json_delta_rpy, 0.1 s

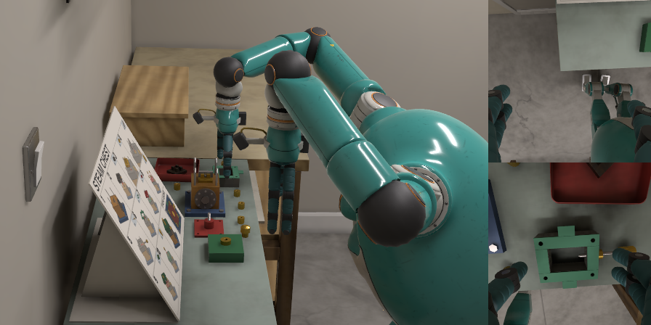R 439 -311 52, 0 -5 -100, 11 -99 5, 96, tips 0 -57 146, 12 56 147, -12 56 147. L 316 310 220, 0 -1 -100, 0 -100 1, 126, tips 0 75 145, 12 -74 147, -12 -74 147. Camera 350 1574 792, 2 -93 -36, -100 -4 4

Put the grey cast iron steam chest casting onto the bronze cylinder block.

{"right": {"position": {"x": 0.0, "y": -0.1, "z": -4.5}}}
